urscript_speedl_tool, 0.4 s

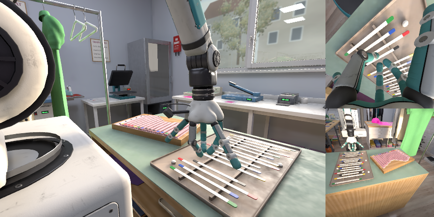R 114 217 429, 3 100 -4, 76 0 65, 16, tips 0 -16 146, 113 -37 129, 10 13 147, -10 13 147, -112 -36 130. Base. Camera 299, 0 21 98, 100 2 0

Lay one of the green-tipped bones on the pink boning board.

speedl(in_tool([-0.043, -0.118, 0.088, 0.00, 0.00, 0.00]), a=5)
rq_move(229)
set_thumb([0.000, 0.000, 0.000])
set_index([0.000, 0.000, 0.000])
set_middle([0.000, 0.000, 0.000])
set_ring([0.000, 0.000, 0.000])
set_little([0.000, 0.000, 0.000])
set_base([0.000, 0.000, 0.000])
